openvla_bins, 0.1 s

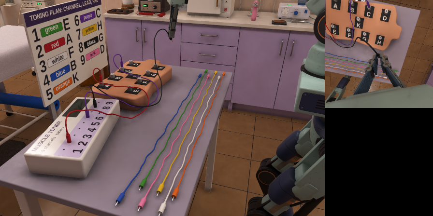R 41 -338 1245, -11 88 47, -13 -48 87, 10. Base. Camera 549, -1 -87 -49

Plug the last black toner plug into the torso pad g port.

120 132 123 127 132 141 10 128 128 128
